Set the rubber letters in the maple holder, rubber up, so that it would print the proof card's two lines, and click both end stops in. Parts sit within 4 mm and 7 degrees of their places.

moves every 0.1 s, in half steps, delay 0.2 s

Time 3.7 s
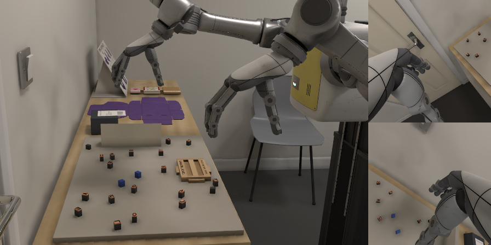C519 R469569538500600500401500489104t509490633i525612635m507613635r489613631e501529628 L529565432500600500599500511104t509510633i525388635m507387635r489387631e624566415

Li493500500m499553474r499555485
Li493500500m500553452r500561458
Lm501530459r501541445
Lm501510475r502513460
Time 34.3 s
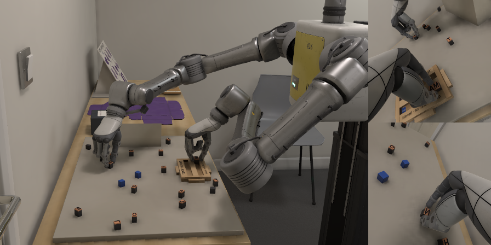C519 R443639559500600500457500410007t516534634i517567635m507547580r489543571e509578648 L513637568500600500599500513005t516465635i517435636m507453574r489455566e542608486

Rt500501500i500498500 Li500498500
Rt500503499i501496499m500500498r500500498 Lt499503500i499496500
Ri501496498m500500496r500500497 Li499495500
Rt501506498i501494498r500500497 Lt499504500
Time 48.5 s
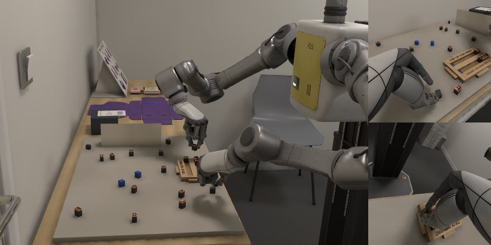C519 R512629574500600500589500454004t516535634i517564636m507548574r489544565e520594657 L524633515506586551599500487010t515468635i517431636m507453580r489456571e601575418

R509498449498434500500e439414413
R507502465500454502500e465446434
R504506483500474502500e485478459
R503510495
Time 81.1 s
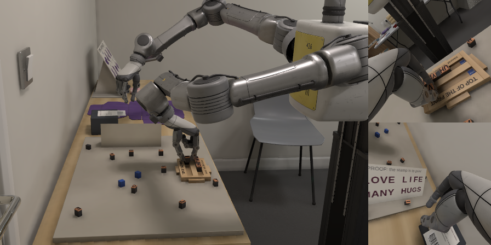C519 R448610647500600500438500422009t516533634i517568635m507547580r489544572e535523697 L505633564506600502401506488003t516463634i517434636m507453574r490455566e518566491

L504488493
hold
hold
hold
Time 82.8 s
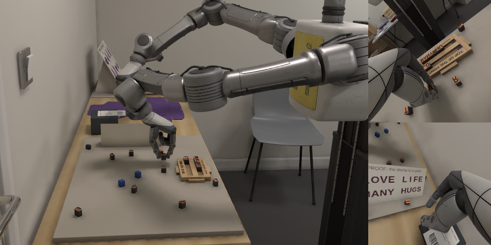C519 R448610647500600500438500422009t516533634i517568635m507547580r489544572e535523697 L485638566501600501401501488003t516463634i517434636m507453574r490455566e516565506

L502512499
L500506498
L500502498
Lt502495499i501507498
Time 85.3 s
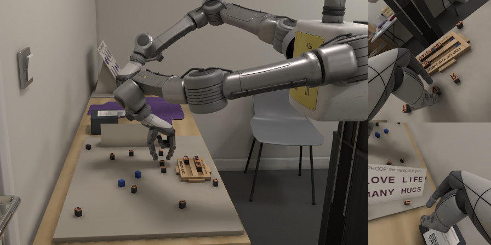C519 R448610647500600500438500422009t516533634i517568635m507547580r489544572e535523697 L484633566500600501401500488013t515469635i516428636m507453580r490456571e516564505

hold
hold
hold
hold
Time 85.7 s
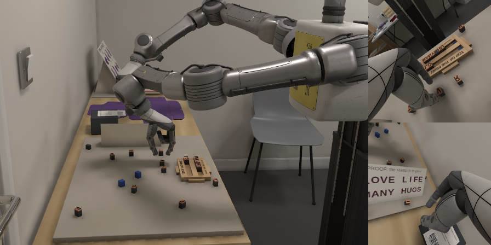C519 R448610647500600500438500422009t516533634i517568635m507547580r489544572e535523697 L484632567500600500401500488013t515469635i516428636m507453580r490456571e516563506

R501494494500500502500
R497488489494500507500
R489478479489500512500e500508502
R482466473484500517500e503508505
R475452469480502522500e510512511
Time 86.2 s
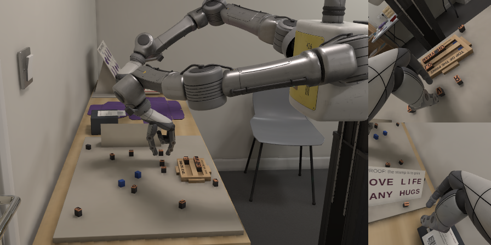C519 R446608645496600496438494422009t516532634i517568635m507547580r489544572e535523697 L484632567500600500401500488013t515469635i516428636m507453580r490456571e516563506

R470442472479506528500e515518516
R466434479478510532500e518522519
R465430491478516532500e520518519
R466430504483520529500e525520523
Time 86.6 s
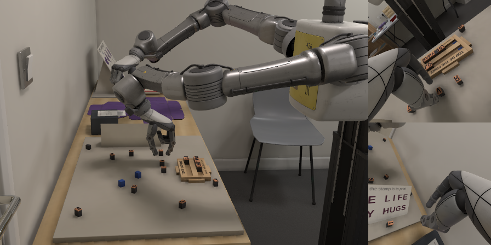C519 R438595639475595480438469428009t516533634i517568635m507547580r489544572e539525700 L484632567500600500401500488013t515469635i516428636m507453580r490456571e516563506

R473434518487524526500e527520523
R484448533493526519500e531518524
R500464541498526510500e535516525
R511486538506522501500e530520522
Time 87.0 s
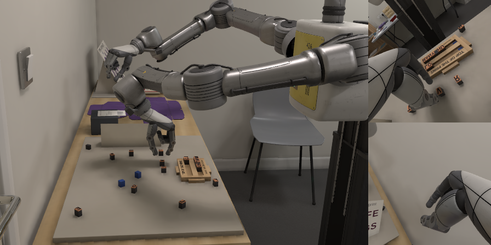C519 R432584643459589478434455440009t516532634i517568635m507547580r489544572e545527705 L484632567500600500401500488013t515469635i516428636m507453580r490456571e516563506

R518518527516514494500e515530514
R526546511525504483500e500538506
R542564496527494476500e492536500
R564568483526482471500e496536501 Le500498508
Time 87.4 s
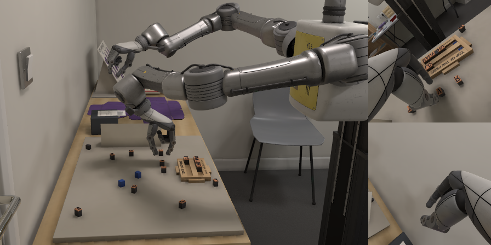C519 R435586649461592490426463444009t516532634i517568635m507547580r489544572e549532709 L484632567500600500401500488013t515469635i516428636m507453580r490456571e516563506

R580562475522472468500e496536501
R593552467518464467500e498534501
R598542463514458470500e500534502
R594530462508456475500e501532502
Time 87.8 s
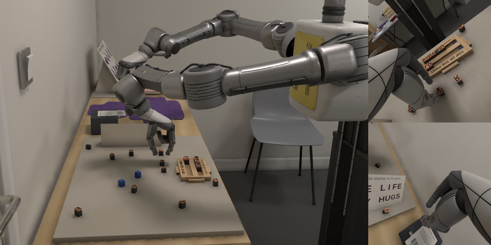C519 R450600646482598500433488427009t516532634i517568635m507547580r489544572e550539710 L484632567500600500401500488013t515469635i516428636m507453580r490456571e516563506

R585518465503458478500e496526499
R574510469500462482500e494524499
R558504475499470487500e496518499
R539502483498478491500e494514499
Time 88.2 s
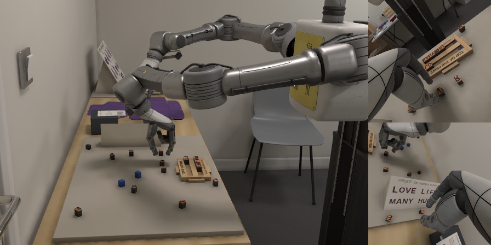C519 R469605639496600501456499410009t516532634i517568635m507547580r489544572e552544711 L484632567500600500401500488013t515469635i516428636m507453580r490456571e516563506

R521498491e494508499
hold
R502496499500500500500
hold
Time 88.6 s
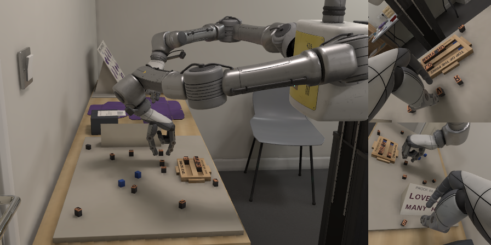C519 R474606637500600500465500406009t516532634i517568635m507547580r489544572e552545711 L484632567500600500401500488013t515469635i516428636m507453580r490456571e516563506

hold
R500498498
hold
L505506495500502500500
L506514491500504500500
R502498499 L508524492500504500500
L505534495
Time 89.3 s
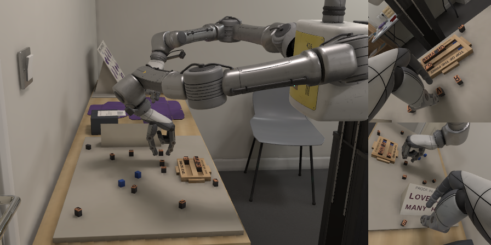C519 R474606637500600500465500406009t516532634i517568635m507547580r489544572e552545711 L485633567500600500401500488013t515469635i516428636m507453580r490456571e516564506

L503528497
hold
hold
hold
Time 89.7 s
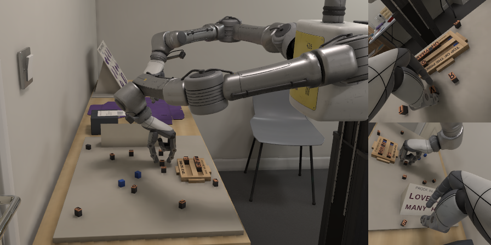C519 R474606637500600500465500406009t516532634i517568635m507547580r489544572e552545711 L485639566501600500401501490013t515469635i516428636m507453580r490456571e517567507

hold
Lt500498500i500503500
Lt501495500i501507500
Lt501494500i501507500
Lt501495500i501507500
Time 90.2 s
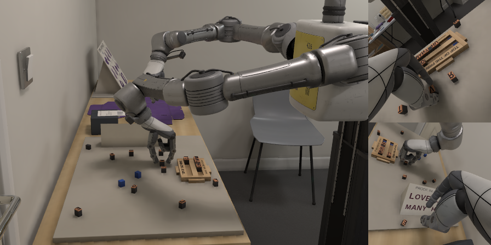C519 R474606637500600500465500406009t516532634i517568635m507547580r489544572e552545711 L485639566500600500401500490009t516467635i517432636m507453580r490456571e517567507

Lt501495500i501507500
Lt500496499i500506498m500500499r500500499
R502502499 Lt500495498m500500497r500500497
R502546499 L502486499m500500496
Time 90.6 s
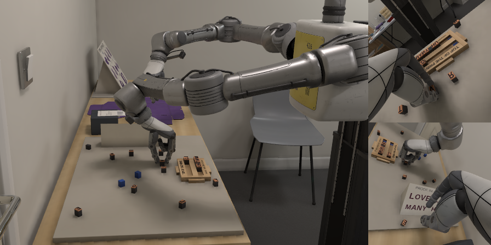C519 R474606637500600500465500406009t516532634i517568635m507547580r489544572e552545711 L485639566500600500401500490004t516465635i517436637m507453580r490456571e517567507

R502604499 L504468499r500500497e497478497
R502624499 L515452498m500500497r500500497
R502606499 L531446493
R504572499 L563460489
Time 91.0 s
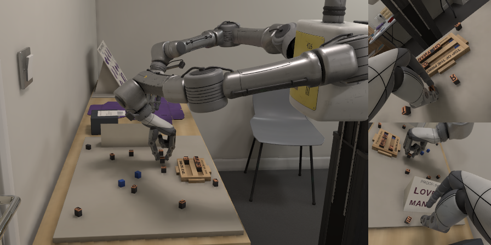C519 R474622637500600500465500406009t516532634i517568635m507547580r489544572e551553710 L486634566500600500401500490004t516465634i517436636m507453576r490456567e516563505

R505544497 L591480483
R502520499 L593498484500498500500e511506439
R503508497 L573504487e508504461
L543510494
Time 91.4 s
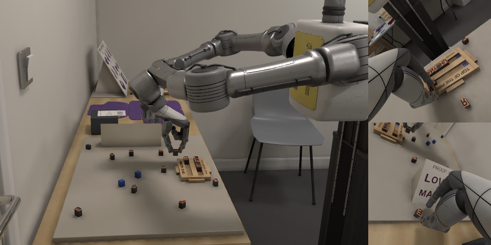C519 R474634637500600500465500406009t516532634i517568635m507547580r489544572e550559709 L503629563499600500401499489004t516465634i517436636m507452575r490456566e517561491

L519512499
L504510499
L500504498500500498500
R502496499
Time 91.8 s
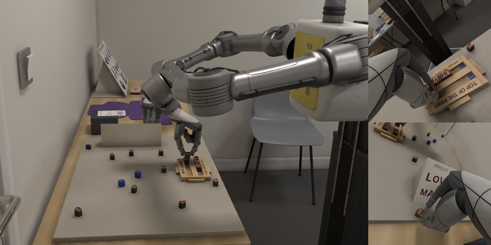C519 R474634637500600500465500406009t516532634i517568635m507547580r489544572e550560709 L506631563500600500401500489004t516465634i517436636m507452575r490456566e518563489

hold
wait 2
R506506493t499498500i499502500 L503508497
R512514486500502500500 L503516497500498500500
R509522488 L502518499
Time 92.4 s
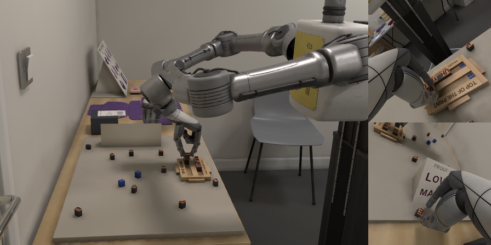C519 R474634637500600500465500406010t516532634i517568635m507547580r489544572e550560709 L506631563500600500401500489004t516465634i517436636m507452575r490456566e518563489

R505524495 L501512502
R502518499 L501510502
L502510500
L502510500t500495499m500500499r499499499
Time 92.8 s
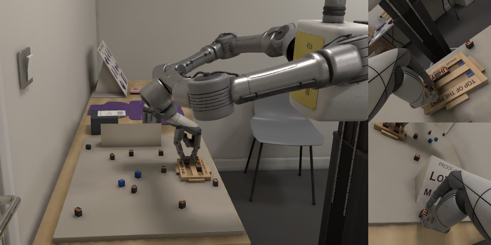C519 R475639636500600500464500407012t515530634i516570635m507547580r489544572e550563709 L506635563501600500401500488004t516465634i517436636m507452575r490456566e518565490

L502508500t500495499
L502504499t500495499
L502502499t500495499
Lt500495499
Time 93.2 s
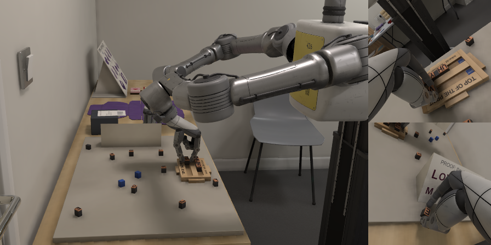C519 R475639636500600500464500407012t515530634i516570635m507547580r489544572e550563709 L506637564501600500401500488004t516465635i517436636m507452574r489455565e519567490

Lt500495499
Lt500495499
Lt500495499
Rt500502500i500499500 Lt500496499i501503499
Rt501505500i501496500 Lt500499500i500501500
Lt500501500i500499500
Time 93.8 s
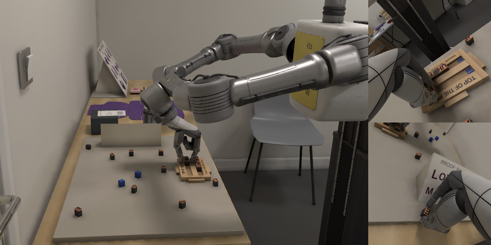C519 R475639636500600500464500407010t515531634i516569635m507547580r489544572e550563709 L506637564500600500401500488005t516465635i517436636m507452574r489455565e519567490

Rt501504500i500496500
Rt501504500i500497500 Lt500501500i500499500
Rt500501500i500498500 Lt500501500i500499500
Rt500503499i500497499m500500499r500500499 Lt499503500i499496500
Rt500503499m500500497r500500497 Lt499505500i499495500
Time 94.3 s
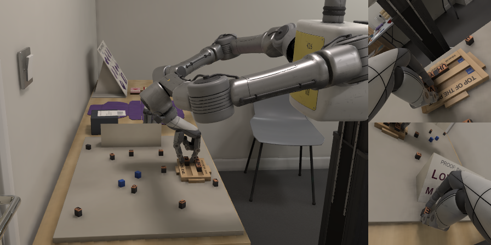C519 R475639636500600500464500407004t516536634i517566636m507547580r489544572e550563709 L506637564500600500401500488007t516466635i517435636m507452574r489455565e519567490

Rt500505499i500496499m500500496
Rt500504499r500500497
R502496499t500504499i501496499m500500497r500500497 L502498499i499496500
R502492499t500504499m500500497r500501497 L502486499t500499500
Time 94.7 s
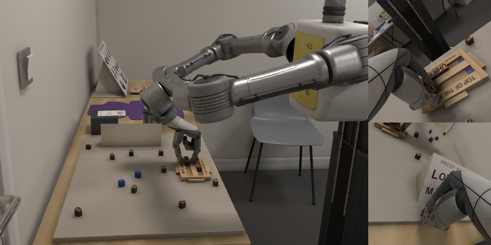C519 R475639636500600500464500407004t516536634i517565635m507547577r489544568e550563709 L506637564500600500401500488012t515471635i517433635m507452574r489455565e519567490

R502484500t500504499 L501472496500498500500t500498500i499495501
R502470507500502500500 L491466485500490500500i499498501
R502458515500504500500 L479470470500480500500t500498500i500501500m500500502r500501503
R505446514502508500500 L456482444501462502500r500501504e509484449
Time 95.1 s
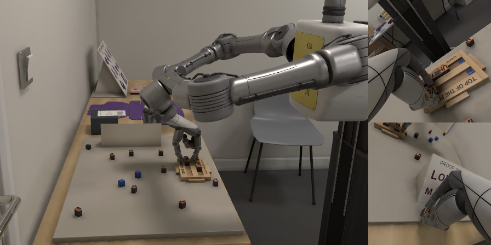C519 R475637636500600500464500407004t516536634i517565635m507547574r489545566e551561709 L505634563501600500401501487013t515470635i516429636m507452574r489455565e519564488

R508438500502512500500 L435492422501444502500m500500502r500501505e520490427
R517436473500518500500 L422498406500432500500t500499500i500501500m500500502e525494424
R523436448500522500500 L417500401500428500500m500500502e529494427
R527440433500524500500 L415500401500428500500m500500502
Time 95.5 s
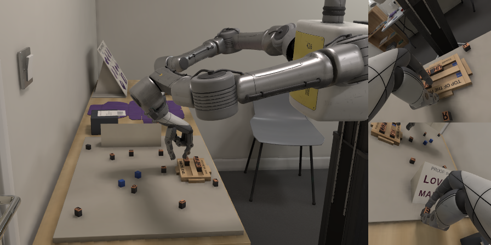C519 R476626638500600500458500409004t516536634i517565635m507547574r489545566e553554712 L495630551500600500409500458011t515468635i516430636m507453576r489457570e522562475

R528444429500526500500 L417500401500428500500m499500502
R529456427498528500500 L420502406500432502500m499500502
R529470425498528500500 L425506411500436502500m500500502
R529484425498526500500 L445512433500450502500e514502477
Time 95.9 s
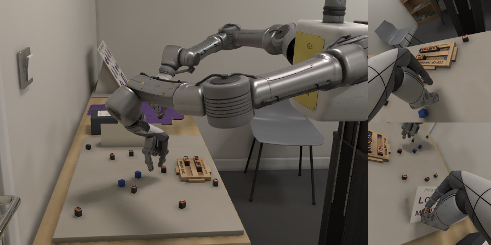C519 R482614623500600501440500420004t516536634i517565635m507547574r489545566e552554711 L475631529501600500447500415010t515468635i516431636m507453579r489457571e528561462

R529494425500526500500 L464512456500468502500m500500501
R530498427500526500500 L484508480500484502500
R530498427500528500500 L497502495
R529498427500528500500
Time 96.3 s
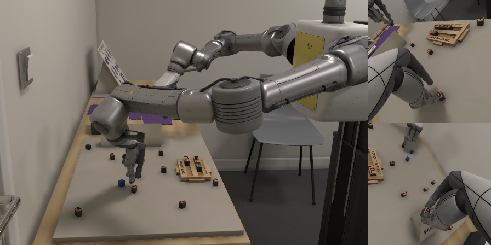C519 R487612609500600500428500431004t516536634i517565635m507547574r489545566e545564705 L467633518501600500470500405010t515468635i516431636m507453580r489457571e531562458

R529498427500526500500e444556435
R529498427500526500500e442550428
R530498427500526500500e442548420
R529500425500528500500e442550409 L502498499
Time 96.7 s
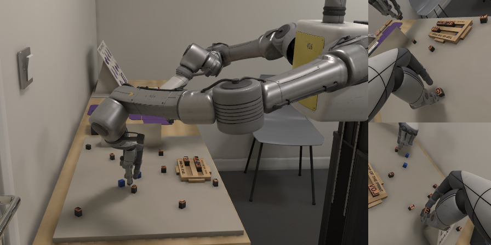C519 R493612593500600500414500448004t516536634i517565635m507547574r489545566e534576692 L466633518500600500471500404010t515468635i516431636m507453580r489457571e531562458

R529502427500526500500
R530512427502526500500
R530520427502526500500
R528534429500526500500
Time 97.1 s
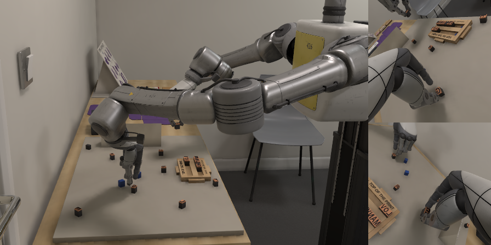C519 R499613578500600500406500466004t516536634i517565635m507547574r489545566e523586673 L466633518500600500471500404010t515468635i516431636m507453580r489457571e531562458

R527544433500524500500
R524552444500522500500e499546421
R520554453500518500500e505538439
R514550468500512500500
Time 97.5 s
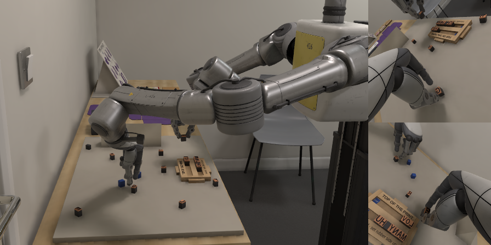C519 R504622564501600500401501483004t516536634i517565635m507547574r489545566e521597653 L466633518500600500471500404010t515468635i516431636m507453580r489457571e531562458

R509540482500506500500
R506526493
R502514499
R501506502500500502500
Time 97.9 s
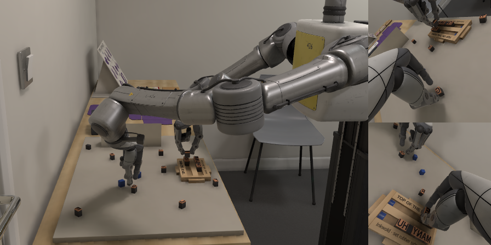C519 R506630559501600500401501489004t516536634i517565635m507547574r489545566e523602648 L466633518500600500471500404010t515468635i516431636m507453580r489457571e531561458

hold
hold
hold
R502498500
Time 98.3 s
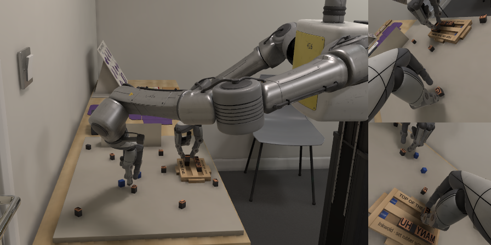C519 R506631559500600500401500489004t516536634i517565635m507547574r489545566e523602648 L466633518500600500471500404010t515468635i516431636m507453580r489457571e531561458

hold
R501498502 L501498504
R501498504
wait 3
R504508501500502500500 L508504500t500502499i500499499
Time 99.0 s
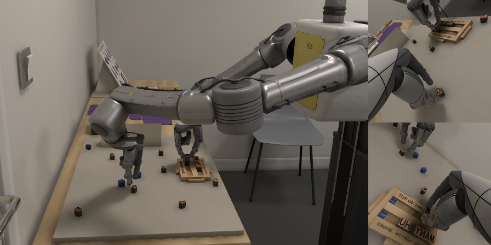C519 R505631560500600500401500489004t516536634i517565635m507547574r489545566e523602648 L466633518500600500471500404010t515468635i516431636m507453580r489457571e531562458

R506516501 L513514499
R505516503 L511524499i500498500
R503512505 L506526500
R501512504 L501518502
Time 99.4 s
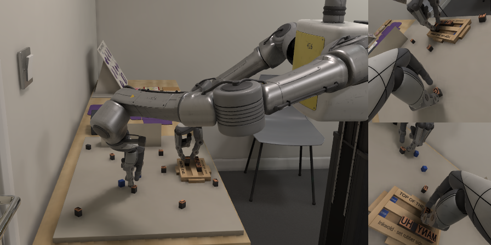C519 R506634560500600500401500490004t516536634i517565635m507547574r489545566e524604649 L468636518500600500471500404012t515470634i517430635m507453580r489457571e532563457

R501512502
R503510503
R503508503
hold
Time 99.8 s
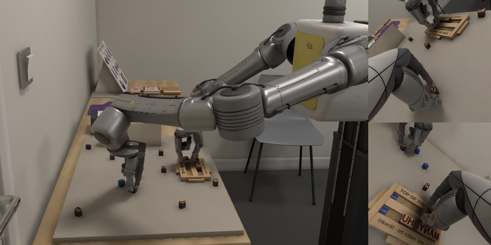C519 R506637561500600500401500490004t516536634i517565635m507547574r489545566e525605650 L467639518500600500471500404013t515470634i517429635m507453580r489457571e532565458

R501502502
hold
hold
R502500500
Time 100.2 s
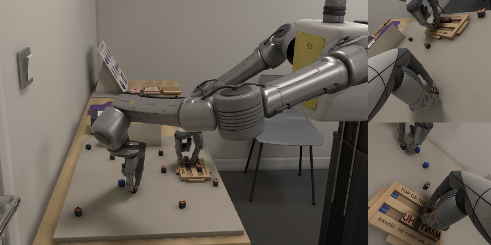C519 R506637561500600500401500490004t516536634i517565635m507547574r489545566e526605650 L467639518500600500471500404013t515470634i517429635m507453580r489457571e532565458

hold
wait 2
Rt500502500i500498500 Lt501497500i500503500
Rt500501500i500501500 Lt501496500i500505500
Rt500499500 Lt501496500i500505500
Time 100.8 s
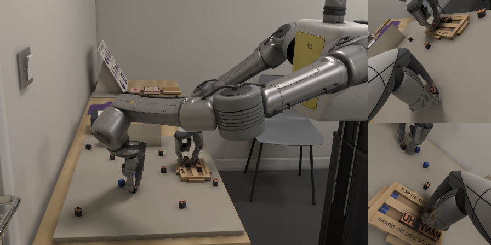C519 R506637561500600500401500490004t516536634i517565635m507547574r489545566e526605650 L467639518500600500471500404012t515469634i517430635m507453580r489457571e532565458

Lt500497500i500505500
Rt500498500i500501500 Lt500497500i500505500
Ri500502500 Lt500499500
Rt500497500 Lt500497499i501504498m500500499
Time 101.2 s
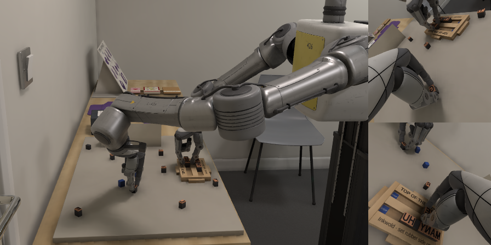C519 R506637561500600500401500490005t516535634i517566635m507547574r489545566e526605650 L467639518500600500471500404005t516465634i517435636m507453580r489457571e532565458

Ri499502500 Lm500500497r501499497
R502490500i499502500 Lt501494499i501505499m500500496r501500497
R504476501t499496500e486486497 Lr500500497
R501450502t500498500m500500501r500500501 L504488501500498500500m500500497r500499498
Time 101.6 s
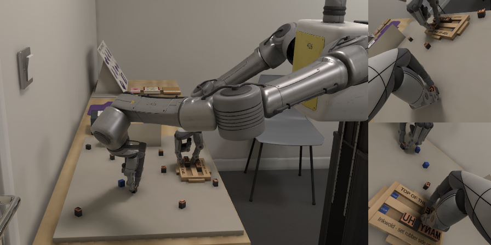C519 R506637561500600500401500490006t516535634i517567635m507547574r489545566e526605650 L467639518500600500471500404005t516466634i517437635m507453578r489456569e532565458

R497422503m500500502r500499503 L504472501
R484406508502504500500t500501500m500499503r500499504 L513456507500488502500
R461404517504508501500m500499504r500499504e455432497 L528448519500470502500e522462454
R435424529504512499500m500500502e444394525 L547456528500448502500
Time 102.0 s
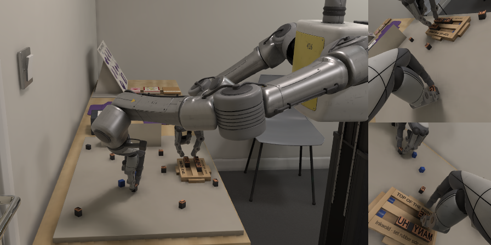C519 R504623561500600500400500491010t516532634i517569635m507547576r489544568e521600648 L468634519500600500475500403004t516465634i517437636m507453575r489455566e533562455

R414452538504516499500m500500502e446370544 L559476535500432500500
R405476544506518500500m499501502e457372547 L568494540500424500500
R407488543506516501500e476404537 L568498542502424500500e542494455
R411494542504516501500e492446525 L567498544504428501500e544538464
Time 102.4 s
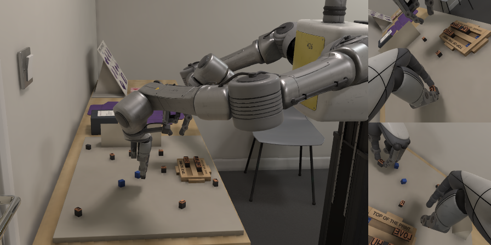C519 R488613568501600504400501501009t516533634i517569635m507546579r489543571e510576654 L479629525500600498518498402004t516465634i517437636m507453575r489455566e541553443

R409498541504516501500e498474516 L571500545502428500500e540580479
R400500545506518501500e498480510 L574502549502420500500
R391500547506518501500e496482501 L576500552501412502500
R387498550506520500500e492484490 L577500554501406502500
